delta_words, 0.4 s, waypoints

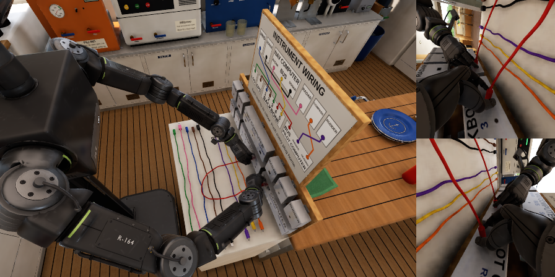R 207 797 325, 64 75 19, -29 0 96, 13, tips 14 22 104, 13 58 106, 5 38 55, -9 36 49, -18 34 44. L 172 796 452, 63 76 16, -24 0 97, 13, tips 14 -22 104, 13 -58 105, 6 -37 55, -9 -34 49, -18 -34 44. Base. Camera 1661, -1 82 58, 100 1 0

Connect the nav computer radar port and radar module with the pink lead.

R left 14 up 5 near 4 open 2t499498500i500500500m500500504r500498505l500500505 L left 14 up 5 near 4 open 1t499501500i500499500m500500507r500500504l500501503 B500500500
